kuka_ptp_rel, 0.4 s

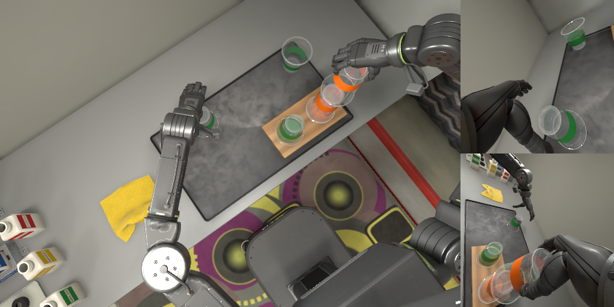R joints 120 72 -93 104 108 -75 -3, 485 -292 315, 0 0 -100, 78 62 0, 58, tips 13 2 104, 18 72 105, 3 74 105, -11 69 102, -23 69 92. L joints 93 20 -94 64 91 -51 3, 666 31 144, 0 0 -100, -75 66 0, 81, tips 12 28 92, 17 -106 93, 3 -107 94, -10 -107 91, -25 -102 74. Torso joints 682. Base. Camera 388 95 1025, 14 -7 -99, -57 -82 -2

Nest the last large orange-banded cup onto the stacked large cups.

R: PTP_REL {A1 -2.19, A2 1.64, A3 -0.81, A4 2.35, A5 -1.47, A6 2.70, A7 -0.06}
R: GRIP(43.5)
